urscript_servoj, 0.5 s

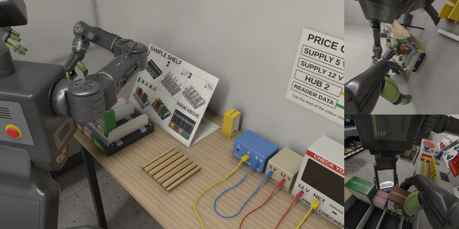R joints 87 11 -85 76 127 -105 -63, 363 -17 206, -22 -35 -91, -81 59 -3, 39, tips 16 19 124, 23 73 125, 7 73 125, -10 43 56, -22 42 51. L joints 83 72 -69 88 136 -82 -122, 478 307 286, 54 -39 -75, 57 82 -1, 69, tips 15 -5 124, 24 -89 125, 6 -89 125, -10 -40 66, -22 -39 60. Torso joints 473. Base. Camera -616 -603 887, 78 17 -61, 21 -98 0
servoj([1.5135, 0.1857, -1.4831, 1.3302, 2.2123, -1.8307, -1.1040]) # right
rq_move(151) # right
set_thumb([0.016, 0.019, 0.124]) # right
set_index([0.023, 0.073, 0.125]) # right
set_middle([0.007, 0.073, 0.125]) # right
set_ring([-0.010, 0.043, 0.056]) # right
set_little([-0.022, 0.042, 0.051]) # right
servoj([1.4425, 1.2488, -1.2017, 1.5277, 2.3762, -1.4262, -2.1231]) # left
rq_move(71) # left
set_thumb([0.015, -0.005, 0.124]) # left
set_index([0.024, -0.089, 0.125]) # left
set_middle([0.006, -0.089, 0.125]) # left
set_ring([-0.010, -0.040, 0.066]) # left
set_little([-0.022, -0.039, 0.060]) # left
set_torso([0.473])
set_base([0.000, 0.000, 0.0000])

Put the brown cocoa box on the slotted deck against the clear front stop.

servoj([1.4892, 0.1841, -1.4921, 1.3269, 2.1880, -1.8209, -1.1218]) # right
rq_move(190) # right
set_thumb([0.018, 0.038, 0.120]) # right
set_index([0.022, 0.062, 0.123]) # right
set_middle([0.006, 0.064, 0.122]) # right
set_ring([-0.011, 0.043, 0.056]) # right
set_little([-0.021, 0.042, 0.051]) # right
set_thumb([0.015, -0.004, 0.124]) # left
set_index([0.024, -0.088, 0.125]) # left
set_middle([0.006, -0.090, 0.125]) # left
set_ring([-0.010, -0.040, 0.065]) # left
set_little([-0.021, -0.039, 0.060]) # left
set_base([0.000, 0.000, -0.0001])
